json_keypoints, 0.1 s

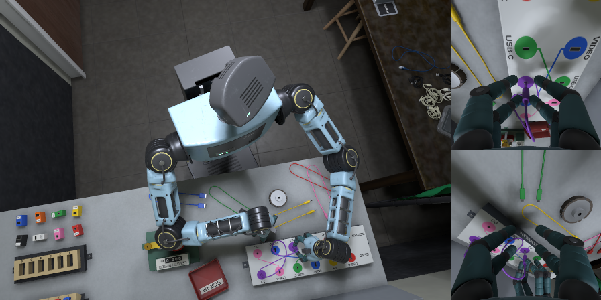R 418 -5 131, 22 15 -97, -57 82 0, 29, tips 19 -23 131, 19 23 131, -19 23 131, -19 -23 131. L 548 93 89, -6 -24 -97, 97 -25 1, 24, tips 19 20 131, 19 -20 131, -19 -12 130, -19 12 130. Base. Camera 325 -136 1209, -22 11 -97, 41 91 0
{"right": {"points": [392.6, -22.3, 246.3, 432.4, -24.8, 130.5, 404.6, 15.7, 130.5], "thumb": [18.6, -22.6, 131.1], "index": [18.6, 22.7, 131.5], "middle": [-18.6, 23.3, 130.9], "ring": [-18.6, -23.4, 130.8]}, "left": {"points": [554.2, 122.1, 205.7, 568.7, 88.0, 89.6, 526.5, 98.7, 89.3], "thumb": [18.6, 19.9, 131.1], "index": [18.6, -19.9, 131.1], "middle": [-18.6, -12.2, 130.5], "ring": [-18.6, 12.3, 130.4]}, "base": [0.0, 0.0, 0.000]}

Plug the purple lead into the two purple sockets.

{"right": {"points": [392.6, -22.2, 246.3, 432.4, -24.8, 130.5, 404.6, 15.8, 130.5], "index": [18.6, 22.8, 131.4], "middle": [-18.6, 23.6, 131.0], "ring": [-18.6, -23.7, 130.9]}, "left": {"points": [554.0, 121.8, 197.1, 568.8, 87.6, 80.9, 526.0, 98.5, 80.6], "thumb": [18.6, 20.8, 131.0], "middle": [-18.6, 4.0, 122.9], "ring": [-18.6, -3.4, 122.9]}}
